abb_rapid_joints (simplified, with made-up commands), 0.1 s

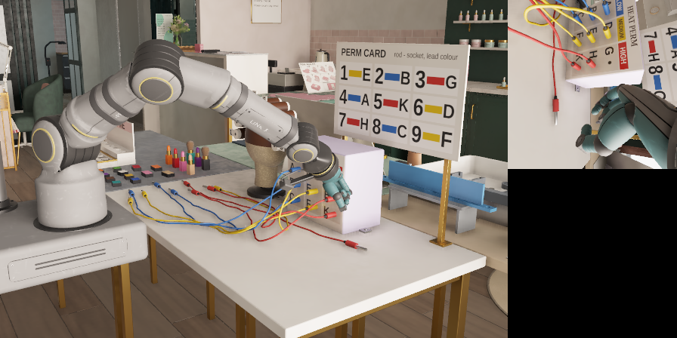R joints -114 -53 -132 90 1 14 -95, 586 -228 110, 36 -34 -87, 76 65 6, 11, tips 15 22 91, 14 56 91, 5 36 62. Torso joints 579. Base. Camera -204 -1055 486, 53 81 -25, 83 -55 0
MoveAbsJ [-113.6,-53.5,-131.7,89.6,0.6,14.1,-94.8], v10, fine, tool0;
g_MoveTo 11.4;
Set_thumb [14.7,22.2,90.5];
Set_index [14.3,56.2,91.5];
Set_middle [5.4,36.2,62.0];
Set_torso [579.3];
Set_base [0.0,0.0,0.0];

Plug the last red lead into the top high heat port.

MoveAbsJ [-119.0,-47.1,-139.1,98.6,6.0,0.2,-85.2], v400, fine, tool0;
g_MoveTo 11.7;
Set_thumb [14.9,21.7,90.5];
Set_index [14.0,56.8,91.6];
Set_middle [5.4,36.4,61.8];
